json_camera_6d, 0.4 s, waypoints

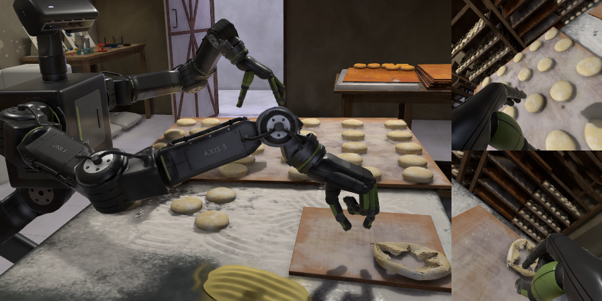R 229 125 790, 22 94 25, 95 -15 -28, 9, tips 15 29 124, 16 63 125, 7 44 73, -10 40 65, -21 39 59. L 98 -135 1299, 4 95 31, -99 0 11, 96, tips 15 12 123, 21 -106 124, 4 -106 125, -13 -107 122, -28 -104 102. Base. Camera 439, -4 -95 -31
{"right": {"position": [0.229, 0.125, 0.790], "rotation": [0.223, -0.303, 0.927, 0.950, -0.147, -0.277], "gripper": 0.009, "thumb": [0.015, 0.029, 0.124], "index": [0.016, 0.063, 0.125], "middle": [0.007, 0.044, 0.073], "ring": [-0.010, 0.040, 0.065], "little": [-0.021, 0.039, 0.059]}, "left": {"position": [0.098, -0.135, 1.299], "rotation": [-0.107, 0.309, -0.945, -0.994, 0.004, 0.114], "gripper": 0.096, "thumb": [0.015, 0.012, 0.123], "index": [0.021, -0.106, 0.124], "middle": [0.004, -0.106, 0.125], "ring": [-0.013, -0.107, 0.122], "little": [-0.028, -0.104, 0.102]}, "base": [0.000, 0.000, 0.000]}

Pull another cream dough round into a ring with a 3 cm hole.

{"right": {"position": [0.170, 0.106, 0.818], "rotation": [-0.075, -0.302, 0.950, 0.981, -0.193, 0.016], "gripper": 0.000, "thumb": [0.014, 0.037, 0.125], "index": [0.016, 0.057, 0.126], "middle": [0.007, 0.044, 0.074], "ring": [-0.010, 0.040, 0.067], "little": [-0.021, 0.039, 0.060]}, "left": {"position": [0.098, -0.135, 1.299], "rotation": [-0.107, 0.310, -0.945, -0.994, 0.004, 0.114], "gripper": 0.096, "thumb": [0.015, 0.012, 0.123], "index": [0.021, -0.106, 0.124], "middle": [0.004, -0.106, 0.125], "ring": [-0.013, -0.107, 0.122], "little": [-0.028, -0.104, 0.102]}, "base": [0.000, 0.000, 0.000]}
